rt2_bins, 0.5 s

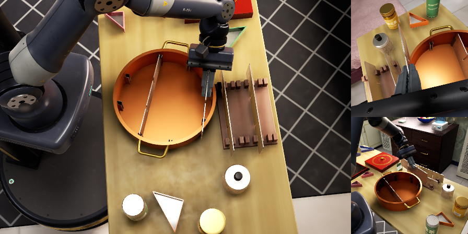R 501 129 933, 9 -69 -72, -99 -13 0, 1. Base. Camera 533 -312 2042, -8 30 -95, 97 24 0

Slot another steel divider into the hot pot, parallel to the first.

0 76 118 120 127 129 110 255 128 128 128
